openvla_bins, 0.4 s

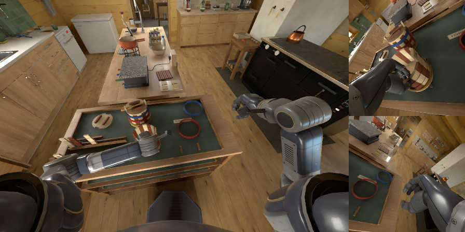R 270 -15 500, 0 44 90, 1 -90 44, 23, tips 15 28 124, 24 66 125, 7 66 125, -10 40 66, -22 39 59. L -143 161 676, 0 63 78, 52 67 -54, 6, tips 15 -37 125, 24 -58 125, 6 -57 125, -10 -42 56, -22 -41 51. Base. Head 0 52. Camera 771, 0 -62 -78

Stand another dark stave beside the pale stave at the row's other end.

128 128 128 128 128 128 60 128 128 128 128 128 128 128 128 128 128 128 128 128 128 128 128 119 118 128 128 129 44 128 135 129 128 122 128 128 122 128 128 128 129 128 128 129 128 128 128 128 128
